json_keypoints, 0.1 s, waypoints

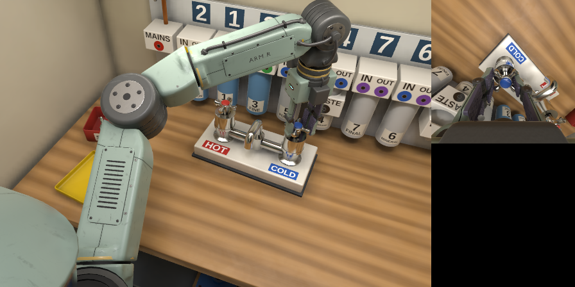R 763 -182 148, 0 0 -100, -63 78 0, 37. Camera 154 -194 689, 65 23 -72, 34 -94 1
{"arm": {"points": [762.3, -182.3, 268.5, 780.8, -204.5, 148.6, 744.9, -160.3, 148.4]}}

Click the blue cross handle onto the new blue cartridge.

{"arm": {"points": [762.7, -182.3, 256.0, 769.1, -190.1, 136.0, 756.5, -174.6, 136.0]}}
